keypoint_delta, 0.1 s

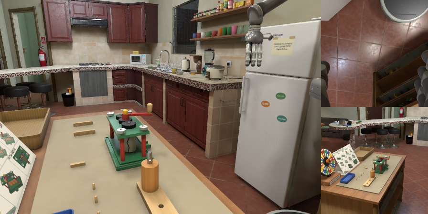R 542 58 1241, 0 100 0, -27 0 -96, 152, tips 0 -92 176, 30 90 178, 0 90 178, -30 90 178. Base. Camera 412, 0 26 96, 100 0 0

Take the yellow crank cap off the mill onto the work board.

R498500501500500500500500500 B519500501
